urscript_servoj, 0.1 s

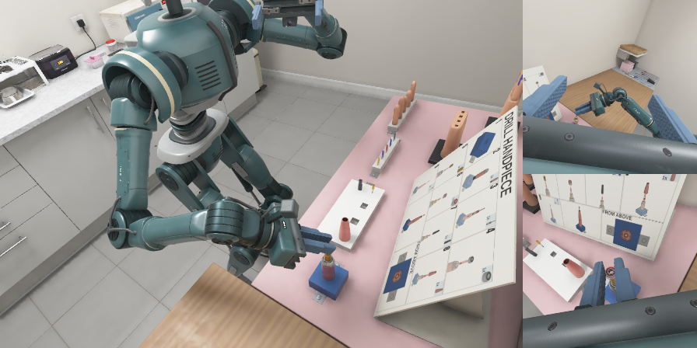R joints 12 44 4 105 -109 66 -27, 532 -322 951, 67 47 -58, 57 -82 0, 14. L joints 67 21 -38 130 -119 58 30, 372 -69 1273, 34 -94 -7, -94 -35 6, 110. Torso joints 394. Base. Camera 661 -654 1471, -44 60 -67, 87 46 -16
servoj([0.2153, 0.7599, 0.0693, 1.8265, -1.9100, 1.1521, -0.4670]) # right
rq_move(224) # right
servoj([1.1682, 0.3701, -0.6656, 2.2634, -2.0807, 1.0132, 0.5225]) # left
rq_move(0) # left
set_torso([0.394])
set_base([0.000, 0.000, 0.0000])

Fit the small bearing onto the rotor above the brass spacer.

servoj([0.2018, 0.7512, 0.0629, 1.8128, -1.9150, 1.1354, -0.4860]) # right
rq_move(255) # right
servoj([1.1681, 0.3696, -0.6664, 2.2617, -2.0806, 1.0127, 0.5215]) # left
